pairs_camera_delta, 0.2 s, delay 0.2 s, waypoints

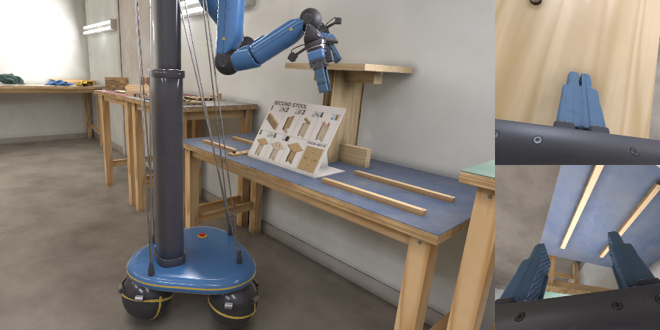R 256 -254 1170, 24 96 12, 35 -20 92, 67. L 384 -456 1512, 42 87 -26, -73 15 -67, 1. Base. Camera 1089, 4 -97 -26

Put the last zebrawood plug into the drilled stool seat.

R: position x=+0 y=-1 z=+0 rotation rx=+0.0 ry=-0.1 rz=+0.1 | L: position x=-49 y=-38 z=-23 rotation rx=-0.4 ry=+7.0 rz=-4.4 grip=+27 | base forward=+0 left=+0 turn_left=+0.0
